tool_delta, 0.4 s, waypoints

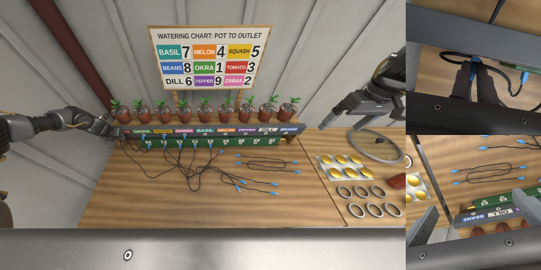R 464 339 307, 0 100 1, -100 0 -1, 110. L -487 640 490, -1 92 38, 100 0 1, 12. Base. Head 0 52. Camera 783, 0 78 62, 100 0 0

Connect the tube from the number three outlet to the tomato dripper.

R491502502500501500500 L501500500500506499515 B501500499
